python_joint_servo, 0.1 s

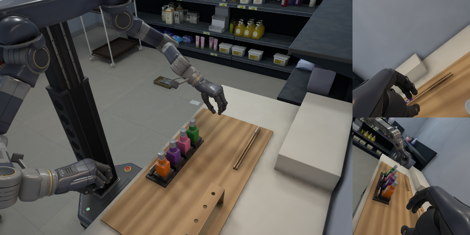R joints 73 59 -59 71 106 -94 -76, 468 -347 229, 11 32 -94, 32 88 34, 33, tips 15 23 124, 23 71 125, 6 71 126, -10 40 66, -21 39 60. L joints 64 50 -96 104 6 -52 54, 562 199 154, 36 -1 -93, -93 2 -36, 16, tips 15 -32 125, 24 -63 126, 6 -62 125, -10 -40 66, -22 -39 59. Torso joints 684. Base. Camera 910 -578 803, -45 63 -63, 84 55 -5
right.servo_j([1.268, 1.027, -1.033, 1.240, 1.854, -1.646, -1.324])
right.gripper.move(0.033)
right.move_thumb(0.015, 0.023, 0.124)
right.move_index(0.023, 0.071, 0.125)
right.move_middle(0.006, 0.071, 0.126)
right.move_ring(-0.010, 0.040, 0.066)
right.move_little(-0.021, 0.039, 0.060)
left.servo_j([1.109, 0.871, -1.681, 1.814, 0.104, -0.914, 0.949])
left.gripper.move(0.016)
left.move_thumb(0.015, -0.032, 0.125)
left.move_index(0.024, -0.063, 0.126)
left.move_middle(0.006, -0.062, 0.125)
left.move_ring(-0.010, -0.040, 0.066)
left.move_little(-0.022, -0.039, 0.059)
torso.move(0.684)
base.move(0.000, 0.000, 0.000)

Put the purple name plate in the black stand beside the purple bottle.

right.servo_j([1.268, 1.027, -1.032, 1.240, 1.855, -1.647, -1.323])
right.move_middle(0.006, 0.071, 0.125)
right.move_ring(-0.010, 0.040, 0.065)
left.servo_j([1.019, 0.982, -1.613, 1.608, 0.262, -0.798, 0.904])
left.move_little(-0.021, -0.039, 0.059)
